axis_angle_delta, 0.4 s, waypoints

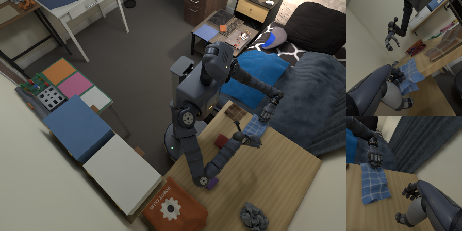R 442 16 132, 10 10 -99, 71 69 14, 50, tips 15 15 124, 21 79 125, 4 79 126, -13 80 121, -28 82 110. L 434 324 -26, 2 -57 -82, -2 82 -57, 52, tips 15 -14 125, 20 -80 125, 4 -81 125, -13 -81 122, -28 -82 109. Base. Camera 301 -566 1310, -29 33 -90, 79 62 -3

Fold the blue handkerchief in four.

right position: 0.0 0.0 0.0; gripper: 5.0; thumb: 0.0 0.0 0.0; index: 0.0 0.0 0.0; middle: 0.0 0.0 0.0; ring: 0.0 0.0 0.0; little: 0.0 0.0 0.0
left position: 0.0 -1.0 0.0; rotation: 0.95 0.30 -0.03 0.3; gripper: 4.5; thumb: 0.0 -0.3 0.0; index: 0.1 0.3 0.1; middle: 0.0 0.4 0.1; ring: 0.0 0.4 0.0; little: 0.0 0.3 0.0
base: 0.0 0.0 0.0
